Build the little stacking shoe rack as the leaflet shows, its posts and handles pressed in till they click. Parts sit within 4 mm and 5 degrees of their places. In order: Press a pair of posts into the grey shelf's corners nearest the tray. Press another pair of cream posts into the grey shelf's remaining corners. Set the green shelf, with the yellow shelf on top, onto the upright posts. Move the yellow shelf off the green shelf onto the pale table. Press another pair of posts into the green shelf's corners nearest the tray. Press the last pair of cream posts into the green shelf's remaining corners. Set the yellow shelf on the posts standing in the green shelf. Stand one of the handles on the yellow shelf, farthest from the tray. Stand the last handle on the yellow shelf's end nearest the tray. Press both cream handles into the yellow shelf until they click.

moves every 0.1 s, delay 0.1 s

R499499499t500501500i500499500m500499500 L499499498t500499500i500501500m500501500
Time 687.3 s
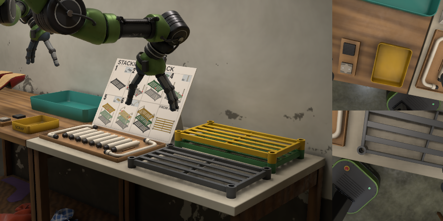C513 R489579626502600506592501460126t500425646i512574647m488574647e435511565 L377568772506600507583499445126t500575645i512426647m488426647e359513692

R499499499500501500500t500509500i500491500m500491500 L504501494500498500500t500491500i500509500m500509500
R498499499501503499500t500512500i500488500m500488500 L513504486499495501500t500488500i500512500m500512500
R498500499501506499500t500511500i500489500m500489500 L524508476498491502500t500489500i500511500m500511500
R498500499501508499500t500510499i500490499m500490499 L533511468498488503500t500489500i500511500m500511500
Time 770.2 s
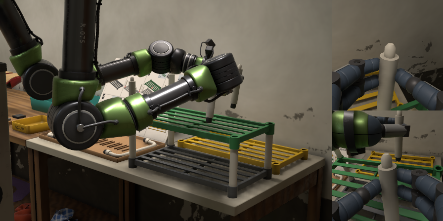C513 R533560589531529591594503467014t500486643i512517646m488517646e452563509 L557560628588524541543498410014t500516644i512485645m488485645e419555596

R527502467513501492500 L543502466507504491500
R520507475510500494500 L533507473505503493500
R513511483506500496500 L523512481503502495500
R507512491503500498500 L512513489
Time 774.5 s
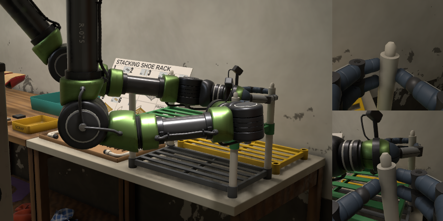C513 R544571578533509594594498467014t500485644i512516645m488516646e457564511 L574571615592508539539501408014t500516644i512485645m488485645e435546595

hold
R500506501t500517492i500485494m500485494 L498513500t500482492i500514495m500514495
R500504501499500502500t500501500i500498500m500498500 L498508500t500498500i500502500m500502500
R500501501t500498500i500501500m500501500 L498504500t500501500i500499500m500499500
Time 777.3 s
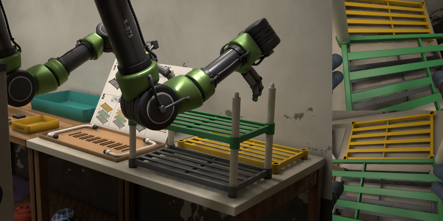C513 R550565618511580559583525450109t500436646i512563647m488562647e492557532 L494571652559579517557475422110t500564646i512438647m488438647e394562599

R497506543486502511500 L448502530486498514500
R497507538488502510500 L455502527488498512500
R497505532490502508500 L462501523491498509500
R497504524493501506500 L471500517493498507500
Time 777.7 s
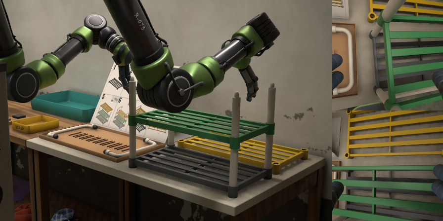C513 R549567631503588547579527445109t500436646i512563647m488562647e498552541 L479572661547588507562472426110t500564646i512438647m488438647e395561605

R498502516495501504500 L479500512495499505500
R499501509 L488499506
L494500502499500502500
hold
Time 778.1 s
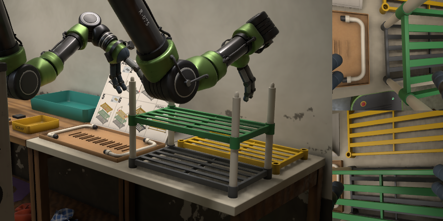C513 R549568636499591542577528442109t500436646i512563647m488562647e501548547 L473572665542591502564472429110t500564646i512438647m488438647e395560609

R499499499500500500500
L500499499
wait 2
R500499499
R501500499 L501500499
R501500498
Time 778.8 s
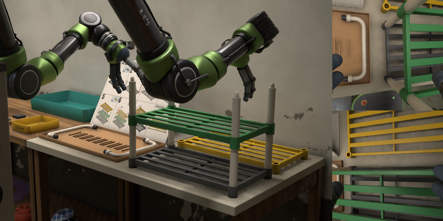C513 R549568636499591542577528442109t500436646i512563647m488562647e501548547 L472572665542591502565472429110t500564646i512438647m488438647e395560609

hold
hold
R499499499
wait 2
B502499500
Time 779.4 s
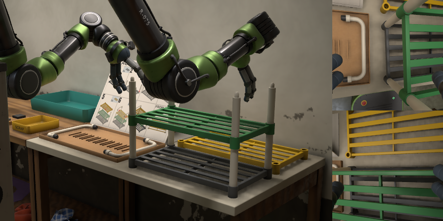C513 R549568636499591542577528442109t500436646i512563647m488562647e502548547 L473572665542591502565472429110t500564646i512438647m488438647e395560609

B510495500
B520489501
B530483502
B538478502
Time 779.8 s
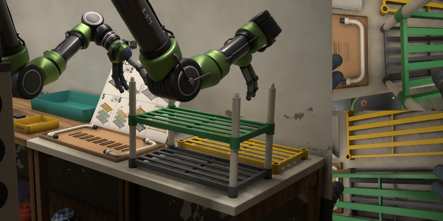C513 R552567637499591542577527442109t500436646i512563647m488562647e506548549 L476572666542591503564472429110t500564646i512438647m488438647e399560611

B545475502
B549473503
B550472503
B549472503
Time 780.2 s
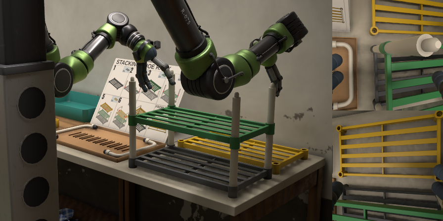C513 R573569646498591542577528443109t500436646i512563647m488562647e526547557 L497573674542591503565472429110t500564646i512438647m488438647e419560618

B546475502
B540478502
B533482502
B524486502
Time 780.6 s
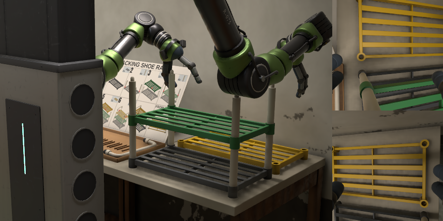C513 R596569656498591542578528444109t500436646i512563647m488562647e551548566 L520573683541591503566472430110t500564646i512438647m488438647e444560626

B514492501
hold
hold
hold
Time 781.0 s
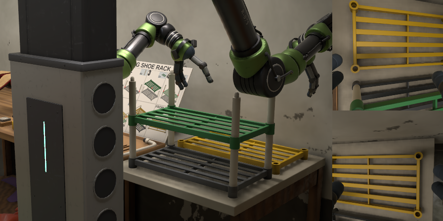C513 R601569658498591542578528444109t500436646i512563647m488562647e555548567 L525572685541591503566472430110t500564646i512438647m488438647e447560627

hold
hold
hold
hold
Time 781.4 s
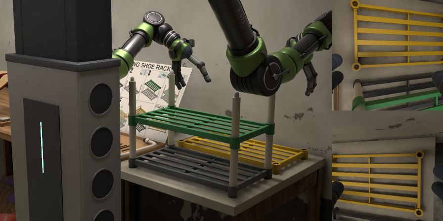C513 R600568658498591542578528444109t500436646i512563647m488562647e555548568 L524572685542591503566472430110t500564646i512438647m488438647e447560628

hold
hold
hold
hold
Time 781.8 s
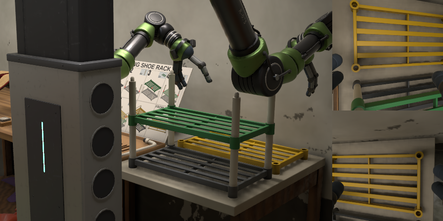C513 R601568658498591542578528444109t500436646i512563647m488562647e555548568 L524572685542591503566472430110t500564646i512438647m488438647e447560628

hold
hold
hold
R499500499e500496500 L499500499e500497500
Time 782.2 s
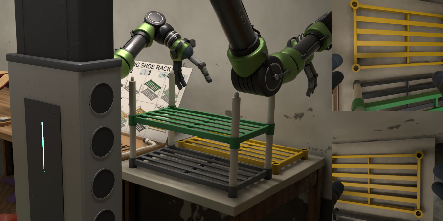C513 R601568658498591542578528444109t500436646i512563647m488562647e555548568 L524573685542591503566472430110t500564646i512438647m488438647e447560628

Re499492499 Le499492498
Re498488499 Le498487497
Re498484498 Le497483496
Re498481498 Le497481495
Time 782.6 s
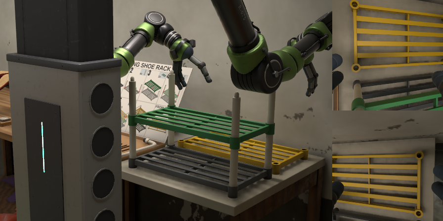C513 R601568658498591542578528444109t500436646i512563647m488562647e555546567 L524573685542591503566472430110t500564646i512438647m488438647e447558627

Re498479498 Le497479495
Re498479498 Le497479495
Re498480498 Le498480496
R499499499e499483499 L499499499e498483497
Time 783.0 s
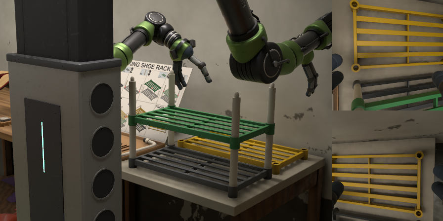C513 R601568658498591542578528444109t500436646i512563647m488562647e554539566 L524573685542591503566472430110t500564646i512438647m488438647e446551625

Re499487500 Le499487498
R499498499
hold
hold
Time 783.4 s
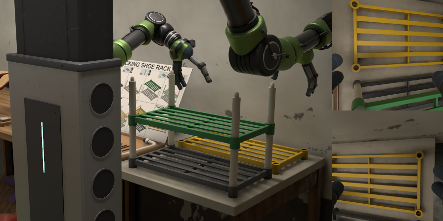C513 R601568658498591542578528444109t500436646i512563647m488562647e553535566 L524573685542591503566472430110t500564646i512438647m488438647e445546624

R497508497 L502507503
R495519494 L506516507
R492532490 L509527512
R490540488 L512534515
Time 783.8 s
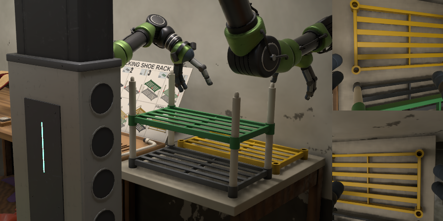C513 R600572657498591542578528444109t500436646i512563647m488562647e552535565 L525576687542591503566472430110t500564646i512438647m488438647e446546625

R488547486 L513541516
R487552485 L514545516501499500500
R487553485 L514548515
R487552485 L513547515
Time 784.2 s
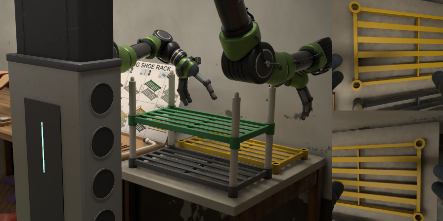C513 R595591652498591542578528444109t500436646i512563647m488562647e547540560 L531592693541591503566472430110t500564646i512438647m488438647e450544630

R488546486 L511542514500500500500
R490541488 L509536511
R492535493 L507532506
R494533498 L505531501
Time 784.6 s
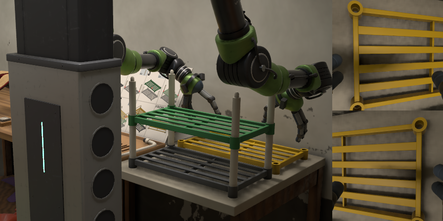C513 R592605648498591542578528444109t500436646i512563647m488562647e545541558 L534605697541591503566472430110t500564646i512438647m488438647e453541636

R495533501 L503532497
R496532502 L502533496
R497529502 L502530496
R496525501 L502524497
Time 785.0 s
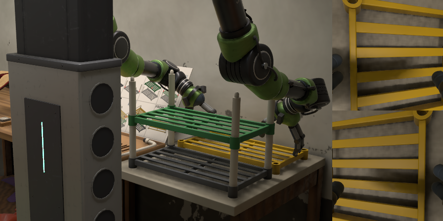C513 R591617649498591542578528444109t500436646i512563647m488562647e547539560 L536617697541591503566472430110t500564646i512438647m488438647e457538640

R496517502 L502517497
R495510502 L503510496
R495504503 L504505495
R494501503 L505501494
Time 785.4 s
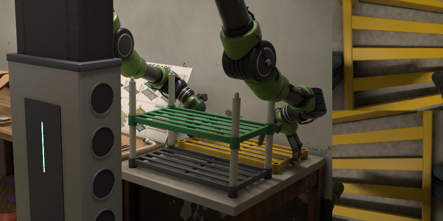C513 R590622650498591542578528444109t500436646i512563647m488562647e549538562 L537622696541591503566472430110t500564646i512438647m488438647e459537642

R494500504 L505499495
R494499503i500499500m500499500 L504498495i500501500
R496494502 L503495496
R497489501i500495501m500495501 L501489497i500505501m500505501
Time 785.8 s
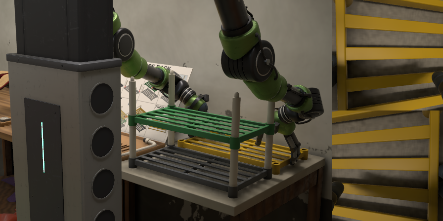C513 R589622651498591542578527444114t500436646i512567646m488567646e548538563 L538622695541591504567473430114t500564646i512433646m488433646e459537642

R498480500500499501500i500494501 L500480497m500506501
R498471500i500493502m500493502 L499471498i500507502m500508502
R497461500i500492502m500492502 L499461499i500508502
R496453501i500491502m500491502 L498454500i500509502m500509502
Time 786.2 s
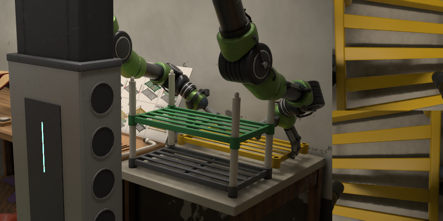C513 R588616651498591541578528444114t500436646i512567646m488567646e546539561 L538616695541591504567473431115t500564646i512433646m488433645e457539639

R495445502i500490502m500490502 L498445501i500510502m500510502
R495439503i500490502m500490502 L497439501i500510502m500510502
R494435504i500489502m500489502 L496434502i500511502m500511502
R494434504 L496433501
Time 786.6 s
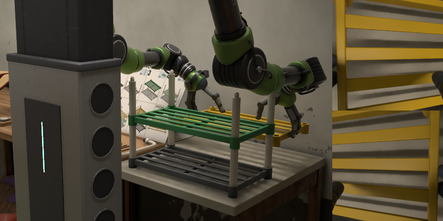C513 R588598652498591541578527444113t500436646i512566646m488566646e542542558 L537598696541591504567473431113t500564646i512434646m488434646e454541635

R493433504i500489502m500489502 L496433501i500511502m500511502
R493433503i500489502m500489502 L496433500i500511502m500511502
R491433501i500489502m500489502 L494433498i500511502m500512502
R489433498i500488502m500488502 L492433495i500512502
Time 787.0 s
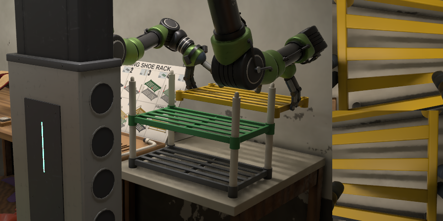C513 R587576653498591541578527444111t500436646i512565646m488565646e542542558 L535576697541591504567473431112t500564646i512435646m488435646e453541635

R485434493 L488435490
R480438487i500488502 L483438484m500512503
R472449477m500488503 L476449473499500499500
R465461467 L469461463i500512503
